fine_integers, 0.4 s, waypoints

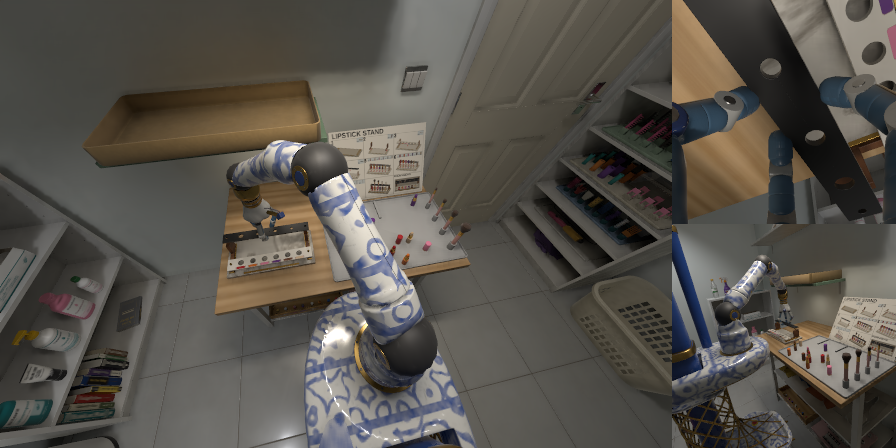R 523 297 104, 0 0 -100, -50 87 0, 39, tips 0 -27 145, 31 16 146, -19 8 146. Base. Head -11 54. Camera 12 136 770, 58 -12 -80, -20 -98 0
52270,29722,10392,-8123,30308,-42,3909,0,-2668,14511,3140,1606,14647,-1909,796,14563,0,0,0,-1985,9341

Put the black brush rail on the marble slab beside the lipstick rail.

52244,30039,9564,-8132,30348,-63,2418,0,-2509,14467,2192,1245,14436,-1193,697,14346,-1,5,0,-1970,9341
